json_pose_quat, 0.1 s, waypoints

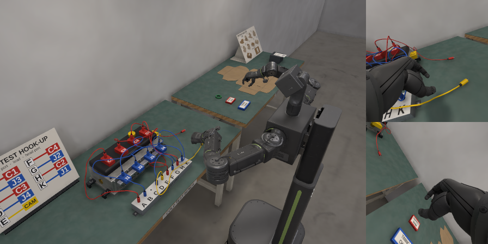R 449 -358 275, 30 -12 -94, 92 29 26, 15, tips 12 20 104, 13 59 105, 5 37 62, -8 34 55, -18 32 50. L 477 187 128, 20 -41 -89, -98 -15 -15, 15, tips 13 -20 105, 13 -59 106, 6 -37 62, -8 -34 55, -18 -33 50. Base. Camera -170 1246 1137, 47 -66 -58, -81 -58 1
{"right": {"position": [0.449, -0.358, 0.275], "rotation": [0.160, 0.594, 0.787, 0.043], "gripper": 0.015, "thumb": [0.012, 0.020, 0.104], "index": [0.013, 0.059, 0.105], "middle": [0.005, 0.037, 0.062], "ring": [-0.008, 0.034, 0.055], "little": [-0.018, 0.032, 0.050]}, "left": {"position": [0.477, 0.187, 0.128], "rotation": [0.087, 0.726, -0.646, 0.217], "gripper": 0.015, "thumb": [0.013, -0.020, 0.105], "index": [0.013, -0.059, 0.106], "middle": [0.006, -0.037, 0.062], "ring": [-0.008, -0.034, 0.055], "little": [-0.018, -0.033, 0.050]}, "base": [0.000, 0.000, 0.000]}

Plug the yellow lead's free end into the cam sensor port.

{"right": {"position": [0.448, -0.359, 0.276], "index": [0.013, 0.060, 0.105], "middle": [0.005, 0.037, 0.063], "ring": [-0.008, 0.034, 0.054]}, "left": {"position": [0.496, 0.139, 0.086], "rotation": [0.149, 0.748, -0.597, 0.248], "middle": [0.005, -0.037, 0.060], "little": [-0.017, -0.032, 0.050]}, "base": [0.000, 0.000, -0.002]}
